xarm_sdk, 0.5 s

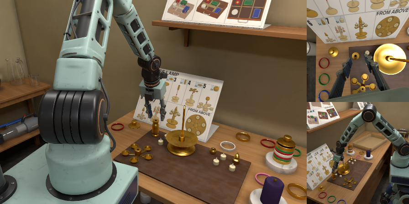R 599 27 133, 33 -1 -94, -3 -100 0, 48. Base. Camera -314 -284 624, 86 31 -41, 35 -94 2
arm.set_servo_cartesian([599.4, 26.8, 133.4, -179.9, -19.3, -1.5])
arm.set_gripper_position(293)
base.move(0.0, 0.0, 0.0)

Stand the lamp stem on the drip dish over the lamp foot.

arm.set_servo_cartesian([618.9, 33.6, 124.7, -179.6, -19.7, -0.2])
base.move(-0.2, -0.1, 0.0)
